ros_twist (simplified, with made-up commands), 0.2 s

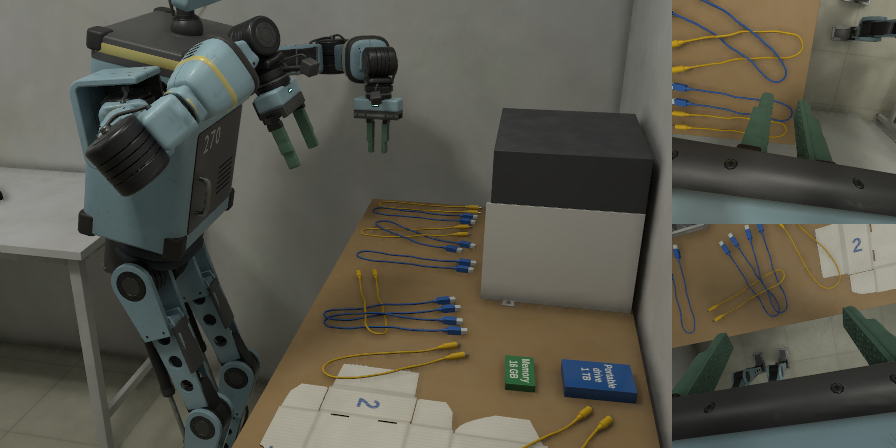R 372 -300 1215, 39 0 -92, 0 -100 0, 110. L 407 237 1059, 1 -11 -99, -99 12 -2, 22. Base. Camera 749 -1577 1632, -22 89 -39, 97 24 -2

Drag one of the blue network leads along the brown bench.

right_twist: {linear: {x: 0.000, y: 0.000, z: 0.000}, angular: {x: 0.00, y: 0.00, z: 0.00}}
right_gripper: {position: 0.110}
left_twist: {linear: {x: 0.007, y: 0.065, z: -0.089}, angular: {x: 0.22, y: 0.01, z: -0.71}}
left_gripper: {position: 0.022}
cmd_vel: {linear: {x: 0.000, y: 0.000}, angular: {z: 0.00}}
